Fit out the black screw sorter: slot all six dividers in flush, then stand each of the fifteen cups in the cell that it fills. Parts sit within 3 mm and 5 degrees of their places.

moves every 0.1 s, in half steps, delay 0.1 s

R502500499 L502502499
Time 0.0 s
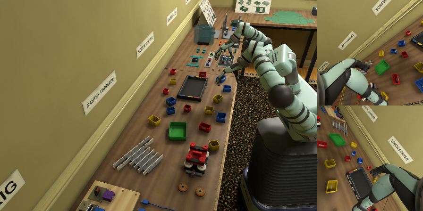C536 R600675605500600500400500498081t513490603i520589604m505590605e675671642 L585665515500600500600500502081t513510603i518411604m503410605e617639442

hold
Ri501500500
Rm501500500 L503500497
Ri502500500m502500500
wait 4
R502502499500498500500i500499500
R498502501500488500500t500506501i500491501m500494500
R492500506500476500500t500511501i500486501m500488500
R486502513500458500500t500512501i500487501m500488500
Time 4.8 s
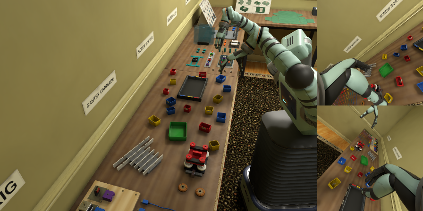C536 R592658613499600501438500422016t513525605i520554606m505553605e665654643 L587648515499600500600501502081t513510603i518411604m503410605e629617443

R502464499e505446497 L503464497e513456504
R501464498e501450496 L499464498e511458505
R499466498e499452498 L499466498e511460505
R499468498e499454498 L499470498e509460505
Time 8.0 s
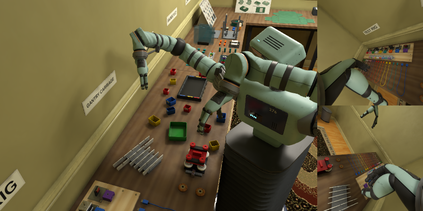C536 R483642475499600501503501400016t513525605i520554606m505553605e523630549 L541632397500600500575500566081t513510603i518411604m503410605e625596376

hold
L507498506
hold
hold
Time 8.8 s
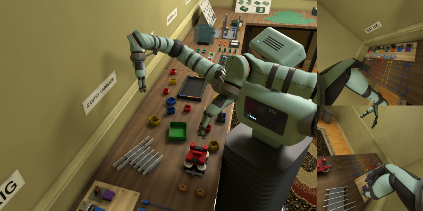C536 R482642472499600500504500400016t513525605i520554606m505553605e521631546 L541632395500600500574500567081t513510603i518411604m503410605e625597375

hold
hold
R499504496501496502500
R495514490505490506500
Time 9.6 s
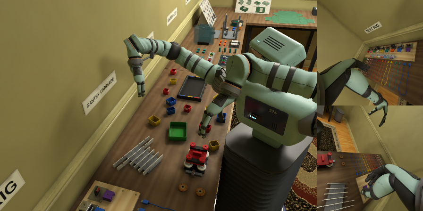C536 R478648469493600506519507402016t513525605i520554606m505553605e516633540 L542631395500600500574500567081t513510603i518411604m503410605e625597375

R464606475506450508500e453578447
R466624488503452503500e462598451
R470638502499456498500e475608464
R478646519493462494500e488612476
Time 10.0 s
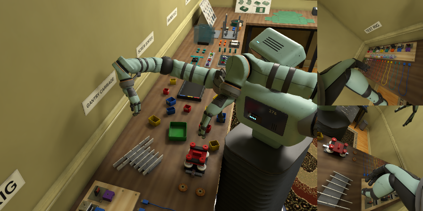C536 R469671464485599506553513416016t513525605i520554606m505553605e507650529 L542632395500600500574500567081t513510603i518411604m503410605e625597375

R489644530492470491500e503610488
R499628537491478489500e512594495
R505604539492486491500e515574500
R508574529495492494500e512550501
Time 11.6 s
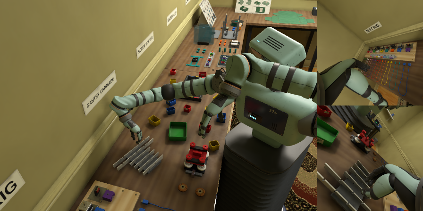C536 R466722474495600494575500434016t513525605i520554606m505553605e510686527 L542631395500600500575500567081t513510603i518411604m503410605e625596375

R502544501
R504524501501500502500
R504510499
hold
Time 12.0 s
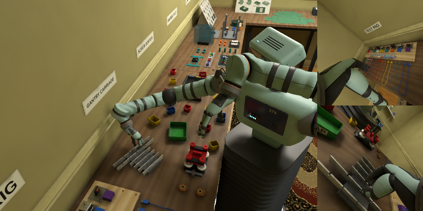C536 R466732474495600494575500434016t513525605i520554606m505553605e512691525 L542631395500600500575500567081t513510603i518411604m503410605e625596375

hold
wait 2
R502488501
R502476501500504500500
R502472501498520499500
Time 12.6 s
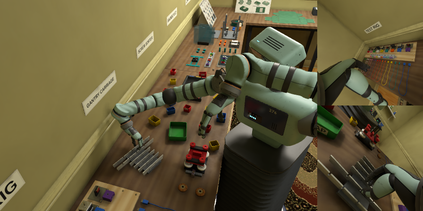C536 R466731474494600494575500434016t513525605i520554606m505553605e512690525 L542631395500600500574500567081t513510603i518411604m503410605e625596375

R502472501499536498500
R501482504497552495500
R499496504497566495500e527518543
R499502504497572495500
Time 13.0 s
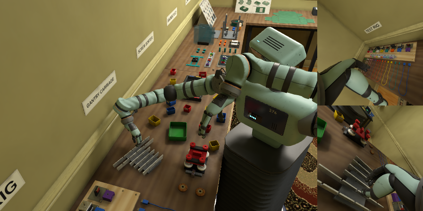C536 R466726474495600495556498417016t513525605i520554606m505553605e514690532 L542631395500600500575500567081t513510603i518411604m503410605e625596375

R499502502497572495500
R499500502497572497500
R499502504497572497500
R499502504497572495500e526506531
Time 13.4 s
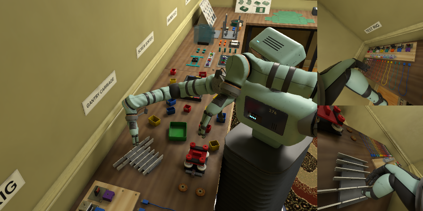C536 R465726475496600496503496400016t513525605i520554606m505553605e521693542 L542631395500600500575500567081t513510603i518411604m503410605e625597375

R499500502499572496500
R499502502499572498500
R499502504499572498500e513502514
R499502504499572498500
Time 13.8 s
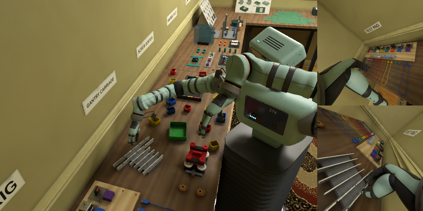C536 R464726476497600497450496414016t513525605i520554606m505553605e527693549 L542631395500600500574500567081t513510603i518411604m503410605e625596375

R498502501499572498500
R497502503499572498500e492512483
R499500504499572498500
R499500504501574496500
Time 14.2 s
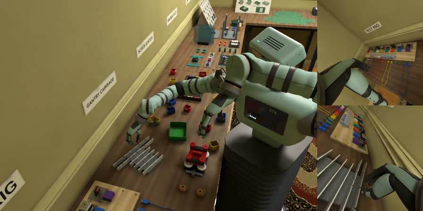C536 R463726476498600498412497453016t513525605i520554606m505553605e527695549 L542631395500600500574500567081t513510603i518411604m503410605e625597375

R499500502501574496500
R499502502501574498500e481526444
R499502504501572498500
R499502504501572498500
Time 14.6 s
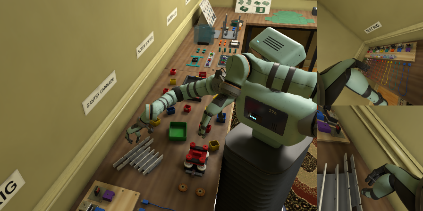C536 R463726477499600498400499507016t513525605i520554606m505553605e524699540 L542631395500600500574500567081t513510603i518411604m503410605e625597375

R499504502502570499500
R500514500502560499500
R500524500502544499500
R502526501501526498500
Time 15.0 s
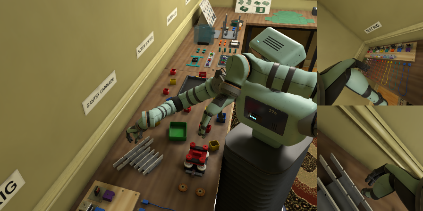C536 R462728478499600499417500555016t513525605i520554606m505553605e522706525 L542631395500600500574500567081t513510603i518411604m503410605e625597375

R502524501500510500500
R502514501
hold
hold
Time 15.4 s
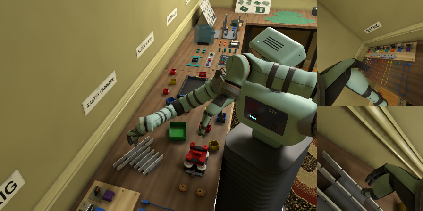C536 R461732478499600500424500565016t513525605i520554606m505553605e523709522 L542631395500600500575500567081t513510603i518411604m503410605e625597375

hold
Re490486505
R502500499e475458522
Re464436531
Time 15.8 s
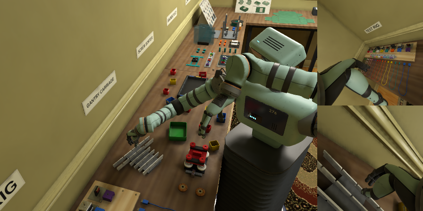C536 R462732478500600500424500565016t513525605i520554606m505553605e522708522 L542631395500600500574500567081t513510603i518411604m503410605e625597375

Re462428530
Re465426525
Re468424516
Re474436509
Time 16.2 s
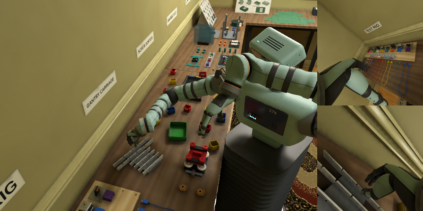C536 R461732478499600500424499565016t513525605i520554606m505553605e514693529 L542631395500600500574500567081t513510603i518411604m503410605e625597375

R504498501
hold
R502500501
hold
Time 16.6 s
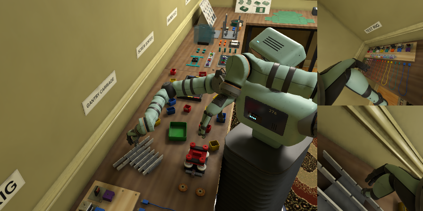C536 R462732478499600500424500565016t513525605i520554606m505553605e511685531 L542631395500600500574500567081t513510603i518411604m503410605e625597375

hold
R502506499
R502514501
R502524501
R502532501t500502500i500498500m500499500
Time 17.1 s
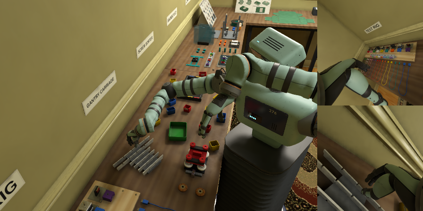C536 R462734478500600500424500565016t513525605i520554606m505553605e512685531 L542631395500600500575500567081t513510603i518411604m503410605e625597375

R502530501501500498500t500506500i500494500m500495500
R502524501t500506500i500493500
R502516501t500506500i500493500m500495500
R504508499t500506500i500493500m500495500
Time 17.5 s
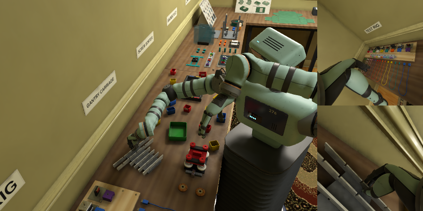C536 R461740478501600500424500565008t513529605i520549606m505550605e513688530 L542631395500600500575500567081t513510603i518411604m503410605e625597375

Rt500506500i500494499m500495500
Rt500503500i500497499m500495500
Rt500505498i499495498m500499499
Rt501509496i498494498m500498498
